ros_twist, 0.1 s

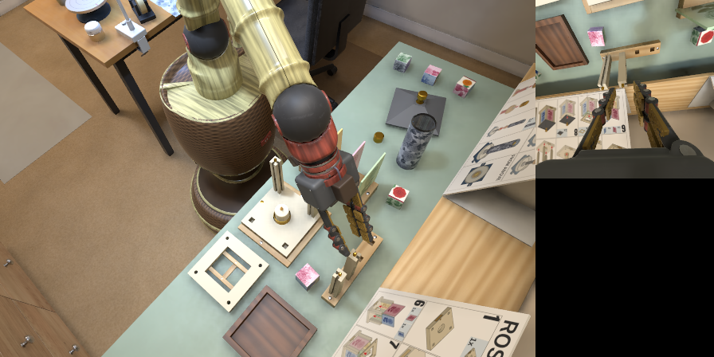R 666 -326 211, 45 -11 -88, 24 97 0, 36. Camera 723 -582 848, -35 38 -86, 82 57 -9

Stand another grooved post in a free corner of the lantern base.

twist: {linear: {x: 0.030, y: -0.019, z: -0.042}, angular: {x: -0.07, y: 0.01, z: 0.31}}
gripper: {position: 0.036}
